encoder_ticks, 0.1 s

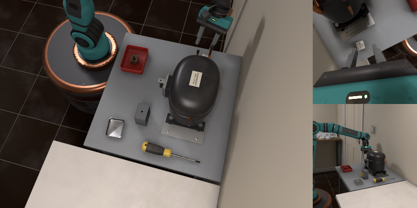R joints -19 4 101 -26 82 -72, 668 111 81, 4 -44 -89, -99 -11 1, 45. Camera 876 -419 864, -24 27 -93, 79 61 -3
1828,2098,3202,1752,2978,1233,45

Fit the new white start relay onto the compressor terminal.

1821,2110,3206,1736,2937,1196,45
